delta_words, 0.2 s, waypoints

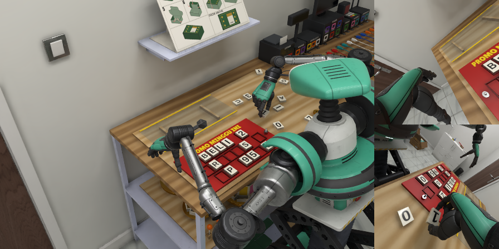R 291 982 1322, -1 100 0, -63 0 -78, 24, tips 15 20 124, 15 74 125, 6 44 65, -10 41 57, -21 40 52. L -107 917 965, 0 100 -1, 64 -1 -77, 96, tips 15 12 123, 21 -106 124, 4 -106 125, -13 -107 122, -28 -104 102. Base. Camera 1898, -3 62 79, 100 5 0

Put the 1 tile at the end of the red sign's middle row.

R left 8 near 25 ccw 18 close 14t501515497i502486497m500501498r500500500l500501499 L right 0 B500500500
